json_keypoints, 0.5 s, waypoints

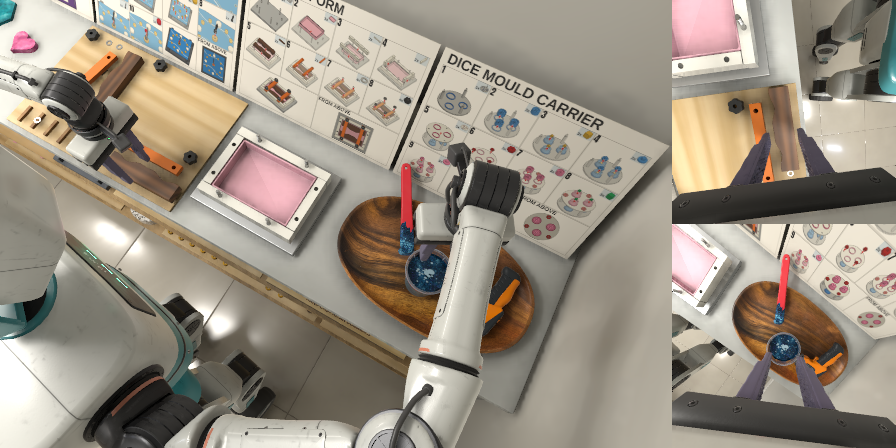R 515 -363 212, 0 0 -100, 63 -78 0, 45. L 303 254 68, 0 0 -100, -98 -19 0, 49. Base. Camera 238 -361 962, 25 21 -94, 64 -77 0
{"right": {"points": [514.8, -362.9, 332.1, 494.3, -338.1, 212.0, 534.9, -388.6, 212.2]}, "left": {"points": [302.8, 253.9, 188.1, 269.0, 247.7, 68.1, 336.9, 260.6, 68.2]}, "base": [0.0, 0.0, 0.000]}

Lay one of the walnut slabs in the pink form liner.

{"right": {"points": [514.9, -362.8, 332.1, 494.5, -338.1, 212.0, 535.0, -388.6, 212.2]}, "left": {"points": [302.8, 253.5, 153.1, 269.0, 247.3, 33.0, 336.9, 260.4, 33.2]}}
